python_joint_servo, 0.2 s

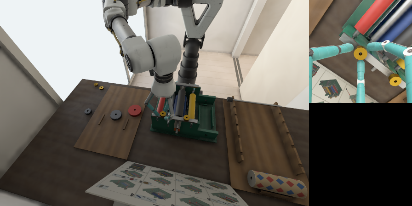R joints 101 25 -101 63 -81 86 116, 665 -98 146, 0 0 -100, -19 98 0, 30, tips 0 -22 198, 19 9 199, -18 11 198. Torso joints 311. Base. Camera 1005 -40 644, -61 -17 -77, -22 97 -4
arm.servo_j([1.765, 0.440, -1.763, 1.106, -1.408, 1.502, 2.026])
arm.gripper.move(0.030)
arm.move_thumb(0.000, -0.022, 0.198)
arm.move_index(0.019, 0.009, 0.199)
arm.move_middle(-0.018, 0.011, 0.198)
torso.move(0.311)
base.move(0.000, 0.000, 0.000)

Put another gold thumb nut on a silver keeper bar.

arm.servo_j([1.772, 0.440, -1.760, 1.107, -1.406, 1.509, 2.027])
arm.gripper.move(0.034)
arm.move_thumb(0.000, -0.024, 0.199)
arm.move_index(0.021, 0.012, 0.200)
arm.move_middle(-0.020, 0.012, 0.200)
